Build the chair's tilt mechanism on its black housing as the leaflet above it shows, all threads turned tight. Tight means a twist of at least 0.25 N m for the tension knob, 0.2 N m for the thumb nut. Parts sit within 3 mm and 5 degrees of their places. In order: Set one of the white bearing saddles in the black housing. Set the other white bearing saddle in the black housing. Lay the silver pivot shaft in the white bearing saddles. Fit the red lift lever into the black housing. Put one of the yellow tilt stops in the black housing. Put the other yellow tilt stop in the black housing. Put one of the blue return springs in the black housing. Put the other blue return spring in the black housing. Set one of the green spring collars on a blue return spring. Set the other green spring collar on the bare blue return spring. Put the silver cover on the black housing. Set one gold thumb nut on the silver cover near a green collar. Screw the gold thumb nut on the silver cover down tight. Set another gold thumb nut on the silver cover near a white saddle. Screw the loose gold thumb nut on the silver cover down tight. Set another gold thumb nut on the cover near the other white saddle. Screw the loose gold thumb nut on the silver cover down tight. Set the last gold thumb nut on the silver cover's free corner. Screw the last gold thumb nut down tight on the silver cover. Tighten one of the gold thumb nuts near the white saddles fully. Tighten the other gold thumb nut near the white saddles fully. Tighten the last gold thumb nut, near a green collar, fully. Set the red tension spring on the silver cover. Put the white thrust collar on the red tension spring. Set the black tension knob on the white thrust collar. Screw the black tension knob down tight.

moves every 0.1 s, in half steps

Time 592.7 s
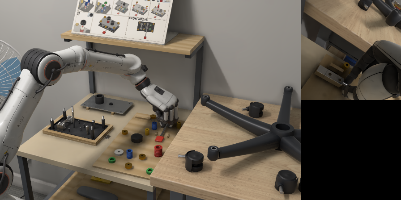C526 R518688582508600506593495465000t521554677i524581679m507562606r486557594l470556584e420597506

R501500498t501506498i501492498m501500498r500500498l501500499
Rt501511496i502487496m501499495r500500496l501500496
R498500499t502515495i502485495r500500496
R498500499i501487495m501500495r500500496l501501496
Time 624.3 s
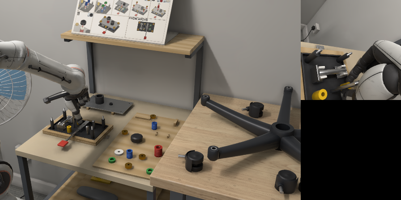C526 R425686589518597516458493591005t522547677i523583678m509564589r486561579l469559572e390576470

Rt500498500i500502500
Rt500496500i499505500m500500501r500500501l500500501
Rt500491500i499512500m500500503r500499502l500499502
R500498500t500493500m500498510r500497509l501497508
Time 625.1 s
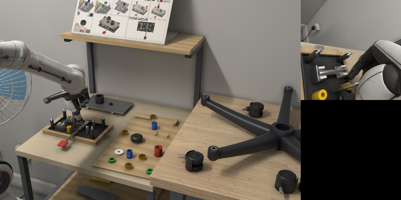C526 R425686589518597516458493591018t522539676i522596678m509562603r486556590l470555583e390576470

Rt499496501r500500503
Rm500500502r500501502
Rt498496501m500500501
Rr500501502
Rt498495501i499500500
R503484497
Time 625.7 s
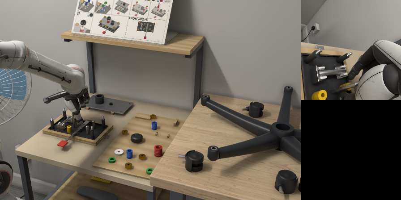C526 R425686589518597516458493591019t522538677i522596678m509561605r486557594l470556584e390576470

R503466497t498494501i500501500
R503454497t498492500i500502500
R503452497t500496500
R517446480499500502500t501501499
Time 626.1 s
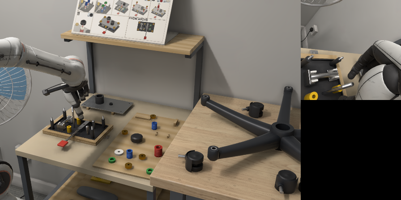C526 R426676588518597516458493591028t520531677i522598678m509562605r486557594l470556584e388575466

R541440456497500503500
R562452435496502505500t501503500
R574480421493502508500
R581502414491502508500
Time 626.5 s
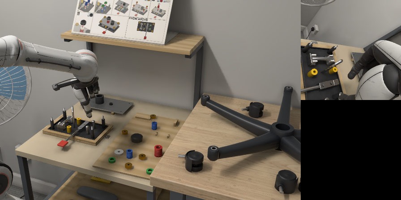C526 R439669574514598514459493591024t521534677i522598678m509562605r486557594l470556584e385575461

R582512415491502508500
R582516415489500509500
R584520414489500509500
R581520417489502509500
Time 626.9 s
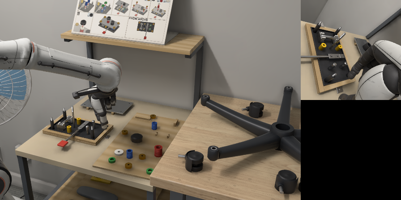C526 R457672555508599508460496592024t522534677i522598678m509562605r486557594l470556584e390575464

R582520415489502509500
R584520414491502508500
R584520414489502506500
R577518418490500505500
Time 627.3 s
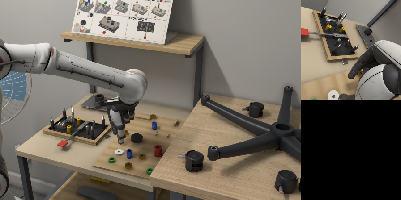C526 R474676537502600503462498592024t522534677i522598678m509562605r486557594l470556584e400577467

R570516426493500505500
R550514446495500503500
R536510462
R517504480
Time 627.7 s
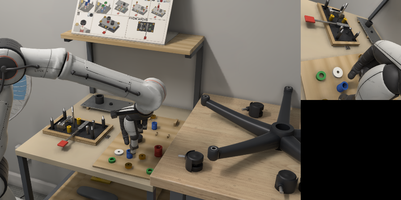C526 R484679526499600501461499592024t522534677i522598678m509562605r486557594l470556584e409579467

hold
hold
hold
hold
R497500503t500502499i500497499
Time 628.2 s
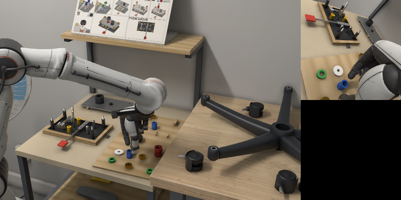C526 R485679526500600500461500592024t522534677i522598678m509562605r486557594l470556584e410579467

R495502509t500506499i500494499m500500498r500500498l500500499
R494510513t500502500i500498500m500501500r499500500l501500500
R492518515t500504499i500496499m500500499r500500498l500500499
R495524509t499498500i499502500m500500501r500500501l500500501
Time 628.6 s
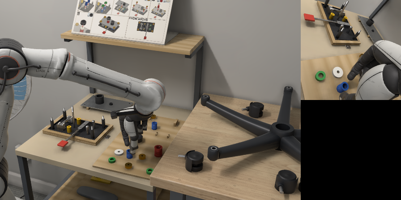C526 R484681528500600500461500592018t522538676i522594678m509562604r486557593l470556584e410579468

R499524502m500500501
R498518499t500498501
R498510499
R500504500
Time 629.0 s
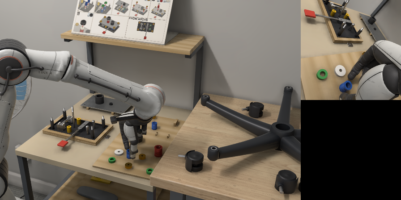C526 R483686528500600500461500592021t521537677i521596678m509562605r486557594l470556585e412580469

hold
hold
Rt500504500i500498500
Rt500506500i500496500
Rt500506500
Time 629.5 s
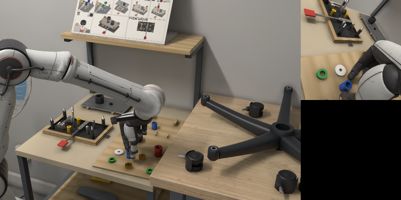C526 R484686529500600500461500592016t521541677i522594678m509562605r486557594l470556585e412580469

Rt500505500i500496500
Rt500505500i500496500
Rt500505500i500496500
Rt500505500i500496500
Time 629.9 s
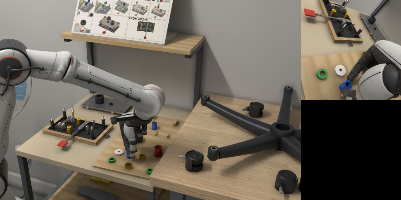C526 R484686529500600500461500592008t522547677i522590678m509562605r486557594l470556585e412580469

Rt500505500i500496500
Rt500501500i500499500
Rt500505498i500495498m500500499r500500498l501500499
Rt501510496i502490497m500499495r500500496l501500496
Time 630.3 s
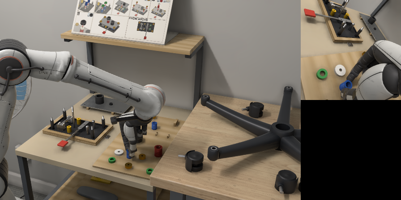C526 R484686529500600500461500592005t521548677i522588678m509562605r486557594l470556585e412580469

Rt501513496i502488497r500500496
Rm500500495r500500496l501501496
Rm500500495r500500496l501501496
Rr500500496
